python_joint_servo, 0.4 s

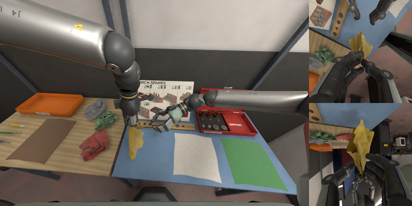R joints 95 47 -118 108 -13 44 -29, 435 -4 218, -33 87 -38, -94 -35 1, 26, tips 0 -23 145, 23 21 146, 0 21 147, -23 21 146. L joints 137 21 -116 124 -66 35 -151, 399 100 293, -3 9 -100, -93 -36 -1, 0, tips 0 10 144, 23 -1 145, 0 -7 148, -23 4 145. Torso joints 792. Base. Head 0 45. Camera 136 -1 671, 70 0 -71, 0 -100 0
right.servo_j([1.665, 0.820, -2.052, 1.889, -0.219, 0.768, -0.511])
right.gripper.move(0.026)
right.move_thumb(0.000, -0.023, 0.145)
right.move_index(0.023, 0.021, 0.146)
right.move_middle(0.000, 0.021, 0.147)
right.move_ring(-0.023, 0.021, 0.146)
left.servo_j([2.399, 0.375, -2.020, 2.165, -1.145, 0.612, -2.633])
left.gripper.move(0.000)
left.move_thumb(0.000, 0.010, 0.144)
left.move_index(0.023, -0.001, 0.145)
left.move_middle(0.000, -0.007, 0.148)
left.move_ring(-0.023, 0.004, 0.145)
torso.move(0.792)
base.move(0.000, 0.000, 0.000)
head.move(0.000, 0.785)

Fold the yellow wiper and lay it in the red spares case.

right.servo_j([1.644, 0.794, -2.042, 1.891, -0.210, 0.737, -0.505])
left.move_thumb(0.000, 0.005, 0.142)
left.move_index(0.023, -0.001, 0.146)
left.move_middle(0.000, -0.001, 0.146)
left.move_ring(-0.023, 0.003, 0.145)
